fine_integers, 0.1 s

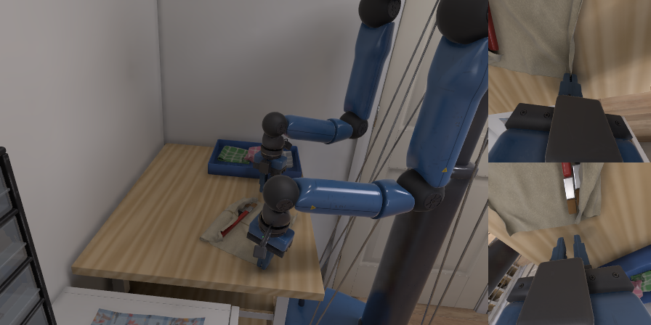R 367 -76 47, 1 -1 -100, 87 -50 1, 19. L 392 226 19, 6 -16 -99, -84 52 -13, 2. Base. Camera 480 828 583, -3 -90 -44, -100 0 6
36675,-7650,4671,27120,15687,45,1869,39250,22634,1950,14978,-27175,2626,204,0,0,0

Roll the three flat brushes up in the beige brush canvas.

35013,-5653,5146,26824,15829,142,2412,39235,22645,1956,14982,-27176,2636,295,-14,-1,0
